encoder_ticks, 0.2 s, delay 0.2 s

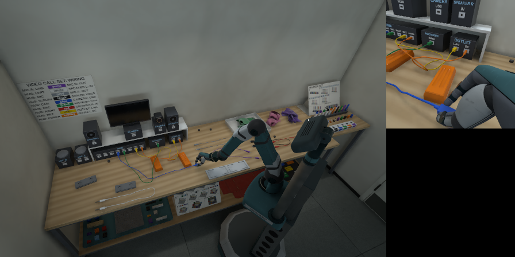R joints -10 25 134 -28 49, 552 126 68, 25 51 -82, 89 -45 0, 6, tips 15 31 124, 16 59 126, 7 45 63. Torso joints 575. Base. Camera -44 929 1282, 47 -59 -66, -76 -65 3
1930,2334,3576,1725,2605,6,15,31,124,16,59,126,7,45,63,575,0,0,2048

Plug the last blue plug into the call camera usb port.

1873,2295,3422,1965,2466,0,17,40,122,17,48,123,7,45,63,575,0,0,2048
